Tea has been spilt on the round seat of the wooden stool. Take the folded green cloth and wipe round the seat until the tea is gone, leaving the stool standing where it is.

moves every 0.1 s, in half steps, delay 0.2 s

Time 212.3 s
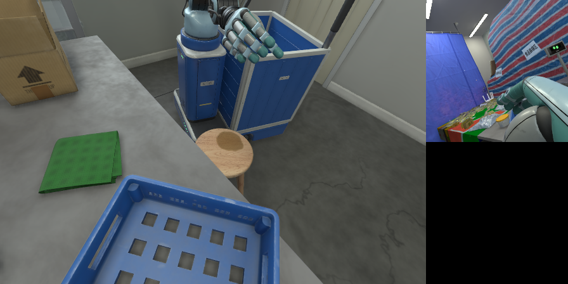C550 R540550368568530433447457427114t518487647i525624648m505625649r485625645l467623622e503461489

hold
R494500498502502501500t500503501i500496501m500496500r500496500l500497501
R487502494503504500500t500507501i500493501m500493500r500493500l500495503
R470502483507508501500t500510501i500490501m500490500r500490500l500493504
R450506473510514503500t500511500i500490500m500489500r500489500l500494503
R430506459516520505500t500511500i500490500m500489500r500489500l501494503
R414508451521526506500t500510500i500490500m500489500r500489500l500495502
R403508445523530506500t500511500i500490500m500489500r500489500l500494502
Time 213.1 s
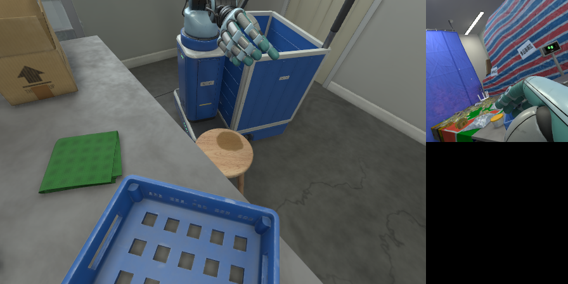C550 R536551365565533431444459428098t518498648i525613650m505614649r485615645l467615626e502460489

R399510444525532507500t500504500i500500499m500499500r500495500l500494502
R397510443524532509500t501517500i500494500m500496500r500496500l500493501
R398510441524532509500t500499500i500500499
R397512440525532507500t500502500i500495500m500495500r500498500l500496500
R397512440525532507500t500509499i500493500m500495500
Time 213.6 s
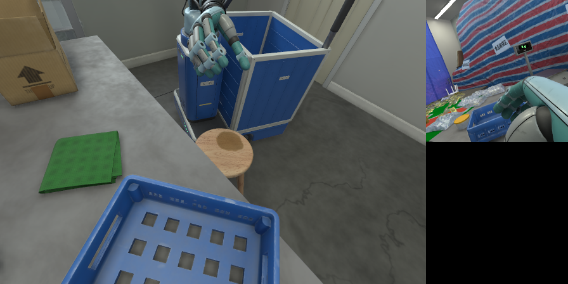C550 R514553353548548426432468435075t518511648i525604649m505604649r485602645l467605630e500458487

R397514440523532506500t500500499i500498500m500498500r500499500
R397520440524532509500t500498500
R400524439524532509500m500501500
R400528439524534509500
R403536439525534507500
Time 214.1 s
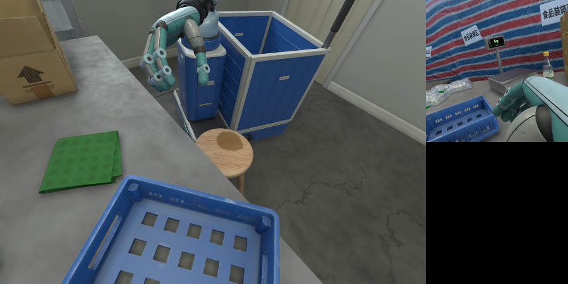C550 R490557340528563428419475447064t518516648i525598649m505598649r485600645l467602630e497456478

R404542440525532507500
R406548442525532507500
R410554443524532509500
R419558447522530508500
R428556455521526506500
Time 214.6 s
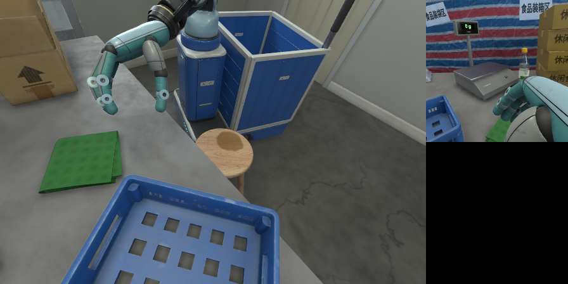C550 R467566327508577436409479463068t518513648i525599649m505599649r485600645l467602630e494458459

R447546467516520505500
R464534478512514504500
R482520488
R492508494502504501500
R498502499
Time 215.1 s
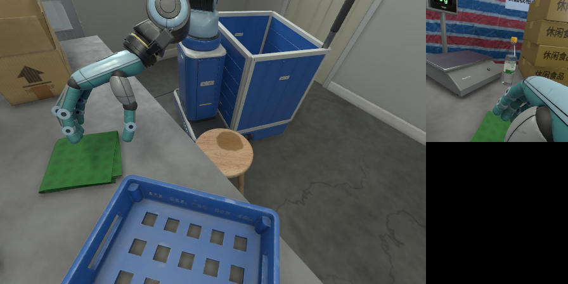C550 R452577319495585448405480477068t518513648i525599649m505599649r485600645l467602630e491465441

hold
hold
R501506506
R501516514502502501500
R504534521
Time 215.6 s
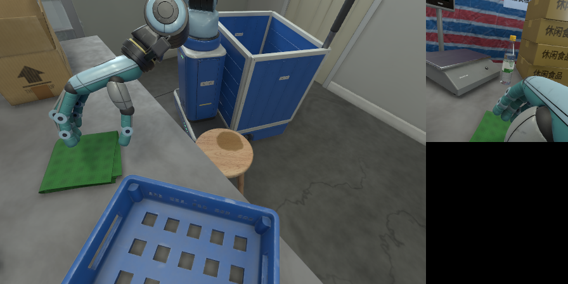C550 R451578318493585448405480479068t518513648i525599649m505599649r485600645l467602630e491466440

R504546521
R502546517
R502538510
R502520504
R502510501
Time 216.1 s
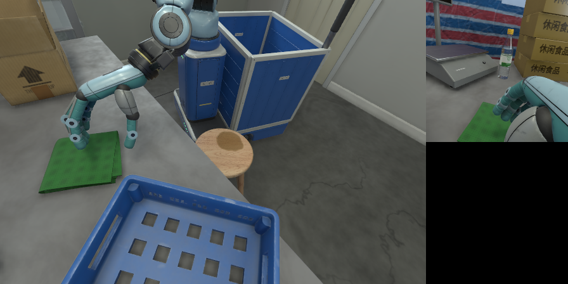C550 R452586322492586449404479479068t518513648i525599649m505599649r485600645l467602630e491468438

hold
hold
R500502500
R500506500
R500512500
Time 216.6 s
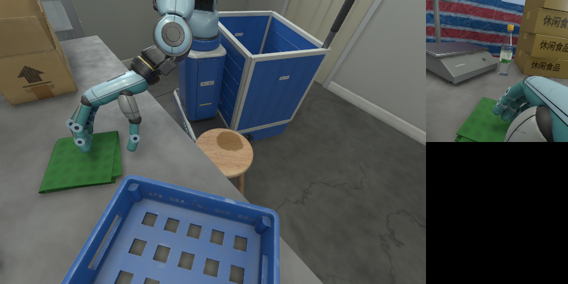C550 R452588322492586449404479479068t518513648i525599649m505599649r485600645l467602630e491470437

R500514500
R500514500
R500514500
R500514500
R500514500
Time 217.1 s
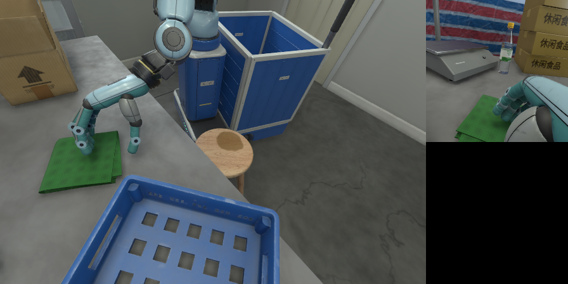C550 R452591322492586449404479479068t518513648i525599649m505599649r485600645l467602630e491471436

R499514502
R499514502
R500516503
R500500500
Rt498500500
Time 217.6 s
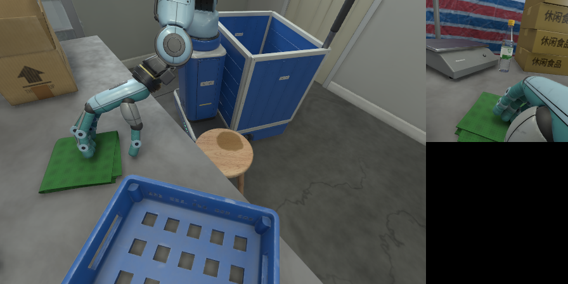C550 R452593322492586449404479479068t519513648i525599649m505599649r485600645l467602630e491472435

hold
Rr500499500
hold
hold
Rt499499499
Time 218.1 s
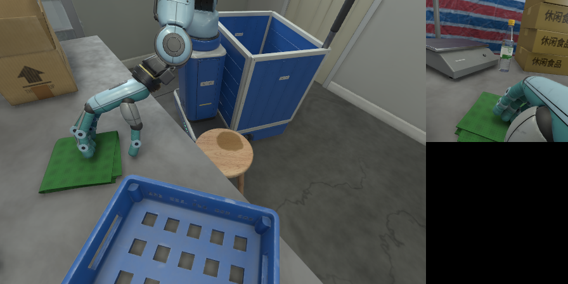C550 R452593322492586449404479479068t518513648i525599649m505599649r485600645l467602630e491472435

R500504500r499500500
R500506500t499501500i500498500m500499500r500498500l500498500
Rt499505500i500495500m500495500r500495500l500495500
Rl500495500
Rt500505500i500495500m500495500r500495500l500495500
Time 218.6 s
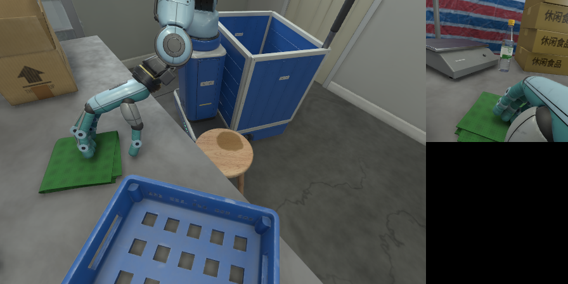C550 R452593322492586449404479479068t518513647i525598649m505599649r485599645l467601630e491472435

Rt499504500i500495500m500495500r500495500l500494500
Rt499504500i500495500m500495500r500495500l500494500
R502504501t499504500i500495500m500495500r500495500l500494500
Rt500504500i500495500m500495500r500495500l500494500
Rt500504500i500496500m500495500r500495500l500494500
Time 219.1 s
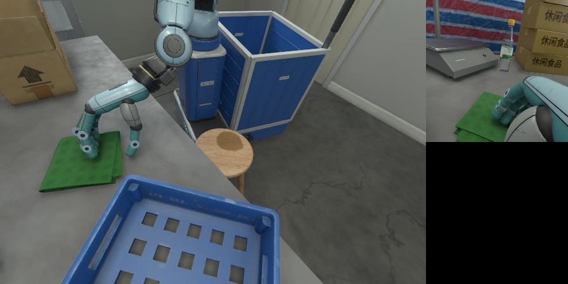C550 R452593322492586449404479479054t518519648i525590649m505591649r485593645l467592630e491473435

Rt500504500i500496500m500494500r500495500l500495500
Rt500504500i500496500m500494499r499495500l500495500
R502506501t500504500i500496500m500494499r499495500l500495500
R502508501t500504500i500496500m500494499r499495500l500495500
Rt500504500i500496500m500495500r500494500l500495500
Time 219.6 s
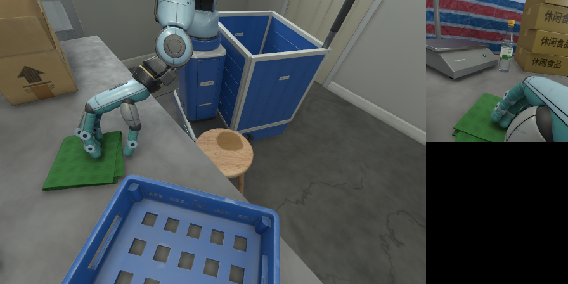C550 R452593322492586449405479479042t518525648i525584649m505585649r486589645l468585630e491473435

R502510501t500504500i500496500m500495500l500495500
Rt500504500i500496500m500495500r500499500l500495500
Rt499504500i500496500m500494500l500495500
Rt499504500i500496500m500494499l500495500
R502510501t500504500i500496500m500493499l499495500
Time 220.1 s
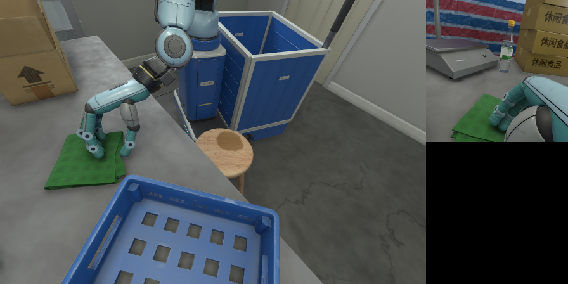C550 R451593322491586449405478479031t518530648i525578649m505580650r486586645l468579630e491473435

Rt500505500i500496500m500493499l499494500
R502512501t500505500i500495500m500498499l499494500
Rt500505500i500495500l500494500
Rt500505500i500495500l500493500
Rt500505500i500495500l500498499
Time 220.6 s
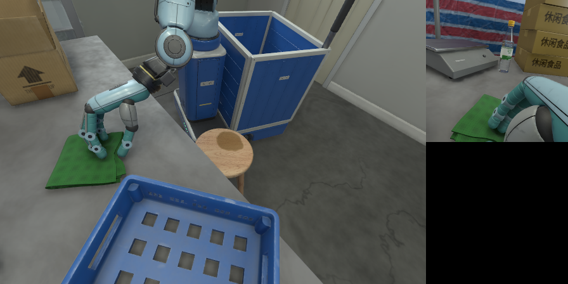C550 R451593322491586449405478479020t518536648i525571649m505576650r486587645l467573630e491473435

R503510503t500505500i500495500m500498499
Rt500506500i500494500l499500499
Rt500506500i500494500
R503510500t500506499i500494499m500499499l499499500
Rt499507499i500494498
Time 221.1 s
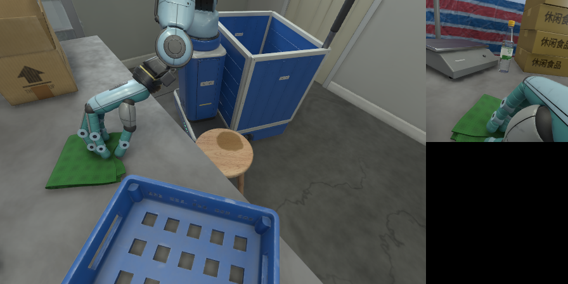C550 R451593322491586449405478479012t518541649i525564650m505578650r486587645l468572630e491473435

Rt499507499
R502512501i500497499m500499500l499499500
Rt500507499
R502510501t502514495i499495498m500496499
Rt503527489i498487495m500491497r500496499l499498499
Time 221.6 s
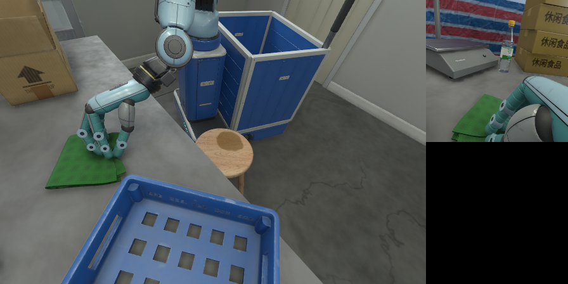C550 R451593322491586449405478479006t517545649i525559649m505579649r486588645l468573630e491473435

Rt505538481i498480491m500488495r500495499l499497499
Rt505534483m500489496
Rt506530485l499498500
hold
Rr500497500
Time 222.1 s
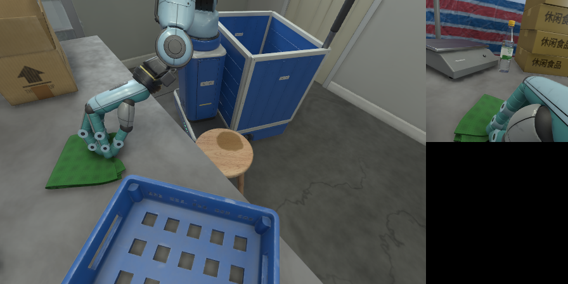C550 R451593322491586449405478479000t514555646i523560649m505576649r486586644l468572630e491473435

hold
R500500500500500500500l500498500
R500498500r499496500
R502496501498502499500
R503478503498502499500r500497499l499498499
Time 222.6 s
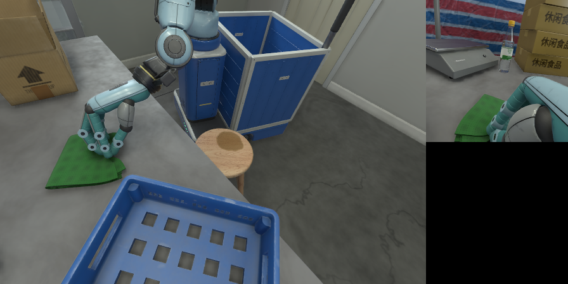C550 R451593322491586449405478479000t513555646i523560650m505576649r486585644l468572630e491473435

R505456504497502503500r500496499
R509428508497500507500i500479491
R518410512496500512500
R531402522497500513500r500498500
R543410532497500513500i499478490
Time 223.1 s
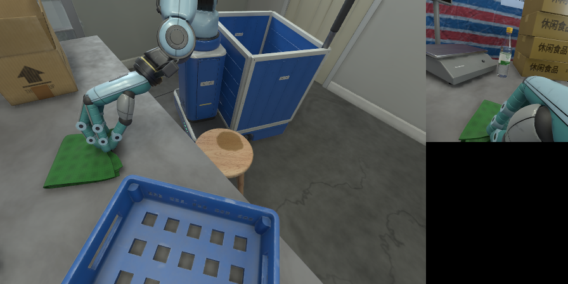C550 R452587323489585448405476480000t513555646i523561650m505574648r485580643l467569629e492469438

R548428536497500513500
R545446534497500510500r500498500
R535466526499500507500
R525478517499500504500
R514490511r500498500
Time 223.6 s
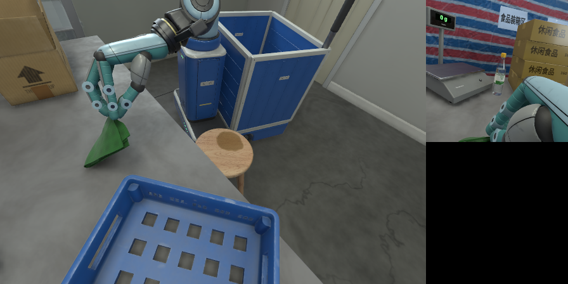C550 R460568329481582446408466481000t513555646i524560649m505574648r485577643l467569629e498460450

R506496505
hold
Rr500498500
hold
hold
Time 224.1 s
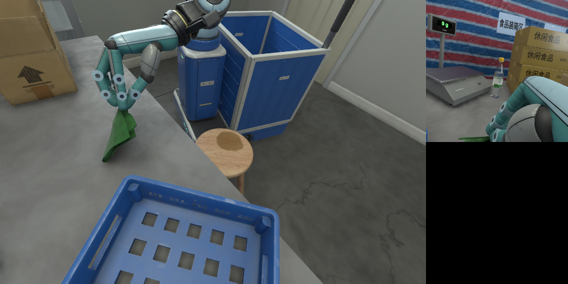C550 R464566332479581446409464481000t513555646i524560649m505574648r485575643l467569629e500458452

Rr500498500
hold
hold
Rr500498500
hold
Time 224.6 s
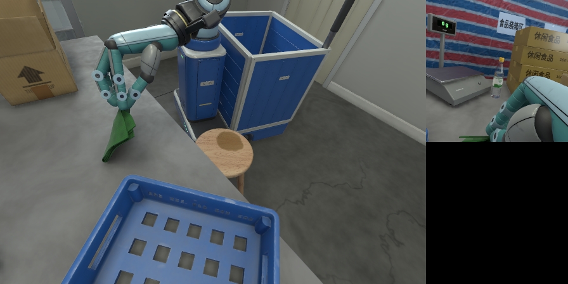C550 R464566332479581446409464481000t513555646i524560649m505574648r485573644l467569629e500458452

Rr500498500
R506498505r500498500
R515498510500502500500r500498499
R531496522500504500500r500497499
R548494533500506500500
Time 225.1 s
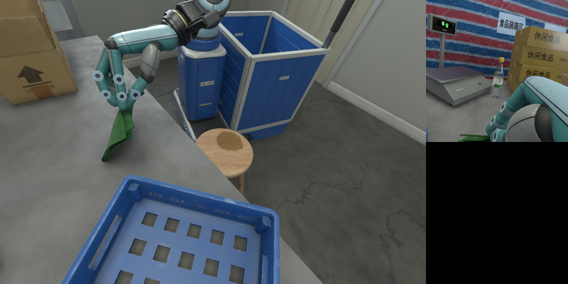C550 R464566332479581446409464481000t513555646i524560649m505574648r485571644l467569629e500458452

R571492549500508500500r500499500
R587490560502508501500r500499500
R600490571502510501500
R606488576502510501500
R610488577501512498500
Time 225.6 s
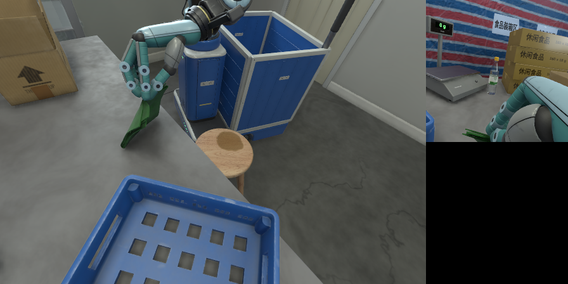C550 R476564340477581446408464485000t513556646i524560649m505573648r485569643l467569629e505456457

R610492577501512498500r500499500
R610500577501512498500
R608514577503512500500
R603536573503512500500r501498500
R595560567503512500500
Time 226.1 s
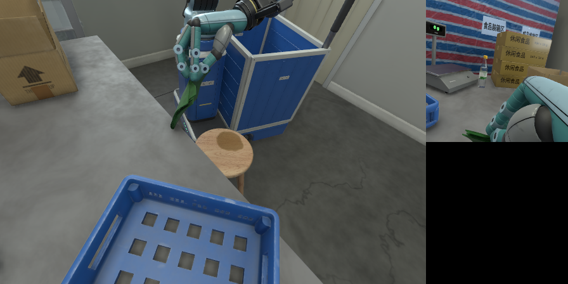C550 R499562357472581448407464493000t513556646i524560649m505573648r485568643l467569629e515453465

R581586555503512500500
R566604543500510500500r500498500
R549620532500510500500
R534628525501512498500
R526632519503512500500r500498499
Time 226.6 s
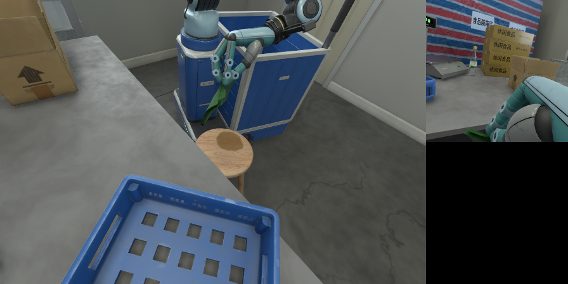C550 R519576370467581452407463502000t513556646i524560649m505573648r486567644l467569629e529459461

R523632516503512500500
R524632514500510500500r500498499
R526630513501508498500
R532628511
R538626507501502498500
